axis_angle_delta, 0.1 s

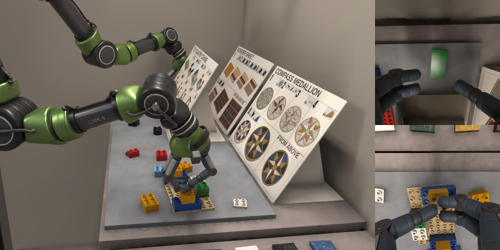R 574 -256 65, 0 0 -100, -97 -26 1, 0, tips 0 -8 127, 12 9 129, -12 9 129. L 535 636 70, 0 0 -100, 100 6 0, 47, tips 0 33 130, 12 -31 131, -12 -31 131. Base. Camera 568 -1005 495, 0 94 -34, 100 1 3

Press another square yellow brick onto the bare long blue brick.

right position: 0.0 0.1 -1.5; rotation: 0.07 -0.99 -0.12 0.4; gripper: 0.4; thumb: 0.0 -0.3 0.3; index: 0.0 0.1 0.2; middle: 0.0 0.1 0.2
left position: 0.0 0.0 0.0; gripper: 4.6; thumb: 0.0 0.0 0.0; index: 0.0 0.0 0.0; middle: 0.0 0.0 0.0
base: 0.0 0.0 0.0
